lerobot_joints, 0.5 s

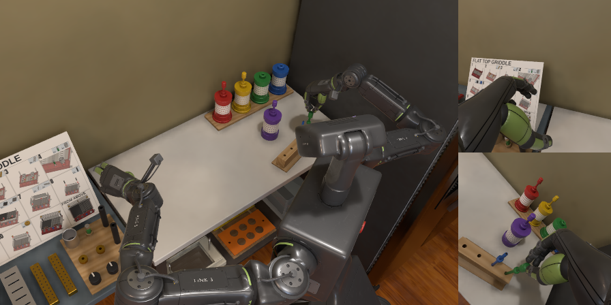R joints 104 132 -89 122 90 -68 -3, 232 -535 1031, 0 1 -100, 99 -12 0, 2, tips 15 39 125, 24 55 126, 6 56 125, -10 40 66, -21 39 59. L joints 107 43 -113 107 30 -42 124, 606 93 1085, 39 -52 -76, -92 -25 -30, 80, tips 15 1 124, 23 -94 125, 6 -94 125, -10 -40 66, -22 -39 60. Torso joints 442. Base. Camera -28 694 2148, 28 -60 -75, -88 -48 5
{"right_j1.pos": 104.5, "right_j2.pos": 131.7, "right_j3.pos": -89.2, "right_j4.pos": 122.4, "right_j5.pos": 90.0, "right_j6.pos": -68.0, "right_j7.pos": -2.7, "right_grip.pos": 2, "right_thumb_x.pos": 15.0, "right_thumb_y.pos": 38.6, "right_thumb_z.pos": 124.8, "right_index_x.pos": 23.8, "right_index_y.pos": 55.3, "right_index_z.pos": 125.8, "right_middle_x.pos": 6.5, "right_middle_y.pos": 55.6, "right_middle_z.pos": 125.4, "right_ring_x.pos": -9.7, "right_ring_y.pos": 40.0, "right_ring_z.pos": 65.8, "right_little_x.pos": -21.1, "right_little_y.pos": 38.9, "right_little_z.pos": 59.3, "left_j1.pos": 107.0, "left_j2.pos": 42.6, "left_j3.pos": -113.4, "left_j4.pos": 107.3, "left_j5.pos": 29.9, "left_j6.pos": -42.4, "left_j7.pos": 124.2, "left_grip.pos": 83, "left_thumb_x.pos": 15.3, "left_thumb_y.pos": 0.8, "left_thumb_z.pos": 124.0, "left_index_x.pos": 23.4, "left_index_y.pos": -94.5, "left_index_z.pos": 125.0, "left_middle_x.pos": 6.4, "left_middle_y.pos": -94.2, "left_middle_z.pos": 125.3, "left_ring_x.pos": -10.1, "left_ring_y.pos": -39.8, "left_ring_z.pos": 66.3, "left_little_x.pos": -21.5, "left_little_y.pos": -39.2, "left_little_z.pos": 59.6, "t1.pos": 442.0, "forward.pos": 0.0, "left.pos": 0.0, "turn_left.pos": 0.0}

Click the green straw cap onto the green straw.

{"right_j1.pos": 104.5, "right_j2.pos": 132.4, "right_j3.pos": -92.0, "right_j4.pos": 122.4, "right_j5.pos": 88.9, "right_j6.pos": -65.4, "right_j7.pos": -3.8, "right_grip.pos": 0, "right_thumb_x.pos": 20.4, "right_thumb_y.pos": 82.3, "right_thumb_z.pos": 100.3, "right_index_x.pos": 18.1, "right_index_y.pos": 31.3, "right_index_z.pos": 115.2, "right_middle_x.pos": 4.6, "right_middle_y.pos": 33.7, "right_middle_z.pos": 113.6, "right_ring_x.pos": -9.7, "right_ring_y.pos": 40.0, "right_ring_z.pos": 63.3, "right_little_x.pos": -20.6, "right_little_y.pos": 38.9, "right_little_z.pos": 56.2, "left_j1.pos": 107.0, "left_j2.pos": 42.6, "left_j3.pos": -113.4, "left_j4.pos": 107.3, "left_j5.pos": 29.9, "left_j6.pos": -42.4, "left_j7.pos": 124.2, "left_grip.pos": 84, "left_thumb_x.pos": 15.1, "left_thumb_y.pos": 1.2, "left_thumb_z.pos": 124.0, "left_index_x.pos": 23.5, "left_index_y.pos": -95.1, "left_index_z.pos": 125.4, "left_middle_x.pos": 6.3, "left_middle_y.pos": -95.0, "left_middle_z.pos": 124.9, "left_ring_x.pos": -10.0, "left_ring_y.pos": -39.8, "left_ring_z.pos": 65.7, "left_little_x.pos": -20.8, "left_little_y.pos": -39.3, "left_little_z.pos": 59.2, "t1.pos": 442.0, "forward.pos": 0.0, "left.pos": 0.0, "turn_left.pos": 0.0}
